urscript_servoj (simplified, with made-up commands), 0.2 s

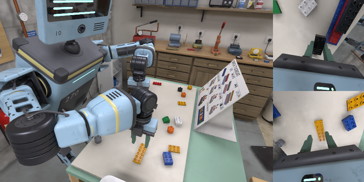R joints 130 33 -97 96 -81 88 -29, 528 -152 71, -1 -1 -100, 100 1 -1, 44. L joints 129 35 -92 120 -80 89 4, 414 118 82, 0 0 -100, -98 -18 0, 31. Torso joints 384. Base. Camera 661 -563 571, -30 80 -52, 93 37 3
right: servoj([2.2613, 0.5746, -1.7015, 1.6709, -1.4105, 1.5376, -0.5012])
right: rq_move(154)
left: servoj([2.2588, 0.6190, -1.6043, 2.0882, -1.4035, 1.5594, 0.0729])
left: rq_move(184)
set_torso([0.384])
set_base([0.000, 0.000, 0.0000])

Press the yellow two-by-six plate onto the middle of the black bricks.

right: servoj([2.2635, 0.5775, -1.7038, 1.6666, -1.4175, 1.5391, -0.5049])
left: servoj([2.2868, 0.5721, -1.5913, 2.1893, -1.3686, 1.5421, 0.1594])
left: rq_move(254)
set_torso([0.383])
